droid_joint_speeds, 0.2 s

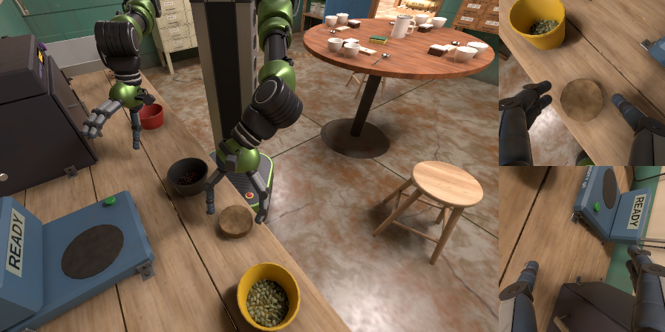R joints -20 2 91 -5 -84 29, 577 -106 103, 75 -12 -65, 64 -10 76, 126, tips 0 -75 146, 12 74 147, -12 74 147. L joints 9 22 52 52 -60 46, 700 237 49, 57 3 -82, 0 -100 -4, 89, tips 0 54 146, 12 -52 147, -12 -52 147. Torso joints 815. Camera 971 336 459, -70 -17 -70, -20 98 -3

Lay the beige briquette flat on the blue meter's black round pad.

[0.00, 0.00, 0.00, 0.00, 0.00, 0.00, 0.00, 0.000, 0.000, 0.000, 0.000, 0.000, 0.000, 0.000, 0.000, 0.000, 0.01, 0.12, -0.42, 0.19, 0.16, -0.28, 0.32, 0.000, -0.005, 0.000, 0.000, 0.005, 0.000, 0.000, 0.005, 0.000, 0.000]
